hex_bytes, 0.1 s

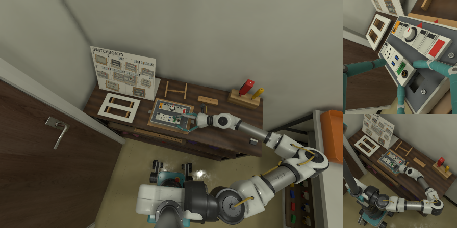R 35 872 297, -81 55 21, 53 84 -12, 60, tips 0 -38 200, 28 20 199, -30 21 199. Base. Camera 953, 0 93 36, 100 1 0

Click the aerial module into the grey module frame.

7F77A17CA7C27E07FEA1B800800800800800800800800800800800800
